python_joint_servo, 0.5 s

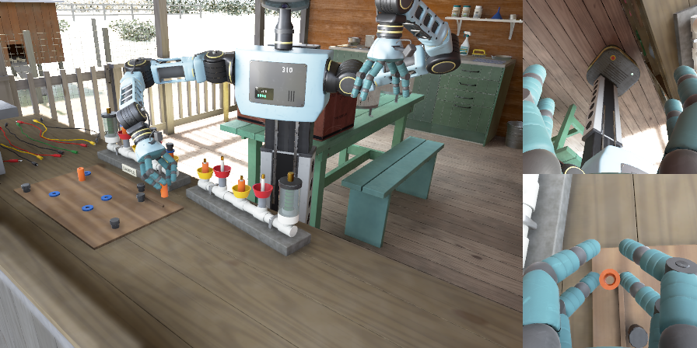R joints 73 75 -89 107 -68 45 -139, 484 -225 969, 26 60 -76, 92 -40 -1, 16, tips 18 -16 131, 19 16 131, -19 17 132, -19 -17 132. L joints 161 72 -125 110 -59 115 -11, 349 339 1254, 0 0 -100, 64 -77 0, 112, tips 19 66 131, 19 -66 131, -19 -66 131, -19 66 131. Torso joints 750. Base. Camera 1413 355 1465, -88 -27 -40, -31 95 3
right.servo_j([1.274, 1.317, -1.553, 1.873, -1.185, 0.791, -2.432])
right.gripper.move(0.016)
right.move_thumb(0.018, -0.016, 0.131)
right.move_index(0.019, 0.016, 0.131)
right.move_middle(-0.019, 0.017, 0.132)
right.move_ring(-0.019, -0.017, 0.132)
left.servo_j([2.811, 1.255, -2.177, 1.924, -1.032, 2.000, -0.199])
left.gripper.move(0.112)
left.move_thumb(0.019, 0.066, 0.131)
left.move_index(0.019, -0.066, 0.131)
left.move_middle(-0.019, -0.066, 0.131)
left.move_ring(-0.019, 0.066, 0.131)
torso.move(0.750)
base.move(0.000, 0.000, 0.000)

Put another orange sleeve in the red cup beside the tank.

right.servo_j([1.376, 1.256, -1.603, 1.977, -1.383, 0.740, -2.069])
right.move_thumb(0.018, -0.016, 0.132)
right.move_middle(-0.019, 0.014, 0.130)
right.move_ring(-0.019, -0.013, 0.130)
